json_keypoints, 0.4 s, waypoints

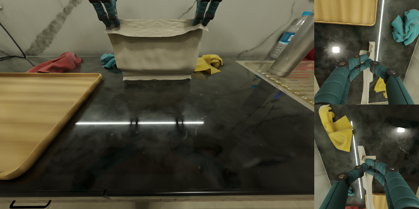R 527 -108 1039, 9 -1 -100, -100 0 -9, 0, tips 0 -4 145, 12 6 147, -12 5 146. L 521 110 1037, 9 -1 -100, 100 -1 9, 0, tips 0 5 145, 12 -4 147, -12 -4 147. Base. Head 0 42. Camera 192 0 1052, 74 0 -67, 0 -100 0
{"right": {"points": [515.7, -106.8, 1158.1, 536.8, -108.1, 1039.5, 516.8, -108.0, 1037.7], "thumb": [0.0, -4.1, 145.3], "index": [11.5, 5.8, 146.6], "middle": [-11.5, 5.3, 146.1]}, "left": {"points": [510.2, 111.4, 1156.4, 531.3, 110.3, 1037.9, 511.4, 110.6, 1036.0], "thumb": [0.0, 5.1, 144.8], "index": [11.5, -4.0, 146.6], "middle": [-11.5, -3.8, 146.7]}, "base": [0.0, 0.0, 0.000], "head": [-0.001, 0.734]}

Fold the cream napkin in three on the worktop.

{"right": {"points": [473.6, -106.7, 1110.9, 493.0, -107.8, 992.1, 473.1, -107.7, 990.5], "thumb": [0.0, 17.6, 132.7], "index": [11.5, -11.7, 138.2], "middle": [-11.5, -10.3, 138.4]}, "left": {"points": [468.6, 112.4, 1109.4, 487.5, 111.3, 990.5, 467.6, 111.6, 989.0], "thumb": [0.0, -15.0, 132.8], "index": [11.5, 13.3, 137.1], "middle": [-11.5, 13.6, 137.3]}, "base": [0.0, 0.2, 0.000]}
